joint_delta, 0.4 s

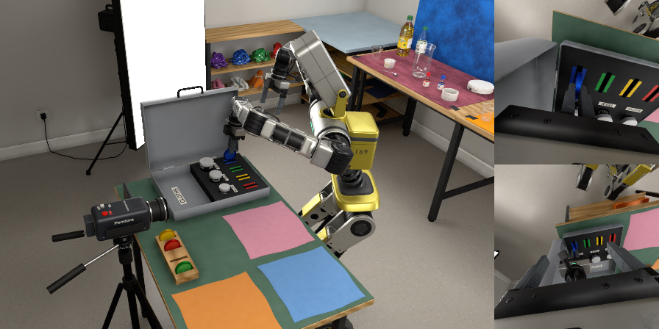R joints 150 61 -102 135 -51 88 -135, 267 -176 283, 22 13 -97, -49 87 1, 110. L joints 107 -14 -107 71 -77 79 -71, 425 -125 95, 16 8 -98, -46 89 0, 7. Torso joints 314. Base. Camera 350 1597 1130, 0 -84 -54, -100 -2 3

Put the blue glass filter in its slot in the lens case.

L485499484504494480505493 B500500500
